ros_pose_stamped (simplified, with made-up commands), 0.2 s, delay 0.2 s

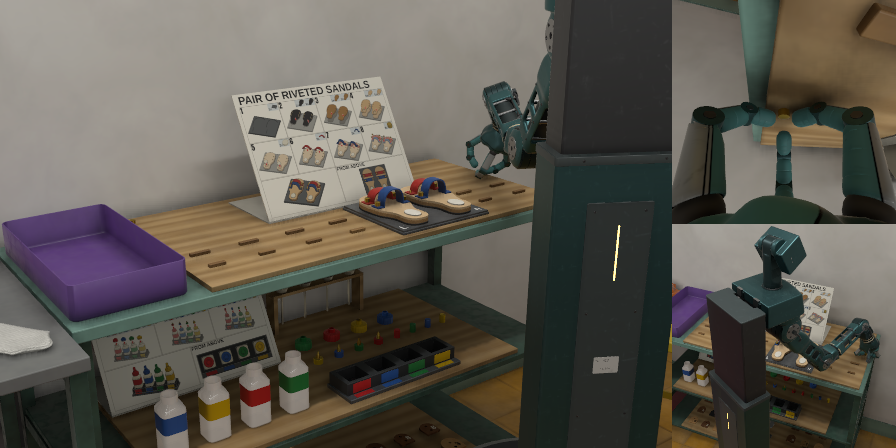R 659 30 20, 38 34 -86, -26 93 26, 22, tips 0 -20 137, 17 10 137, -17 10 137. Base. Camera -1528 593 636, 94 -8 -32, -9 -100 -1
pose: {position: {x: 0.6593, y: 0.0302, z: 0.0201}, orientation: {x: -0.099, y: 0.959, z: 0.157, w: 0.216}}
gripper: {position: 0.0219}
thumb: {thumb_x: 0.0000, thumb_y: -0.0195, thumb_z: 0.1368}
index: {index_x: 0.0165, index_y: 0.0096, index_z: 0.1366}
middle: {middle_x: -0.0166, middle_y: 0.0096, middle_z: 0.1367}
base: {forward: 0.0000, left: 0.0000, turn_left: 0.000}

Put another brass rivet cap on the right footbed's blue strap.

pose: {position: {x: 0.6603, y: 0.0316, z: 0.0169}, orientation: {x: -0.099, y: 0.958, z: 0.157, w: 0.217}}
gripper: {position: 0.0222}
index: {index_x: 0.0169, index_y: 0.0095, index_z: 0.1368}
middle: {middle_x: -0.0166, middle_y: 0.0098, middle_z: 0.1370}
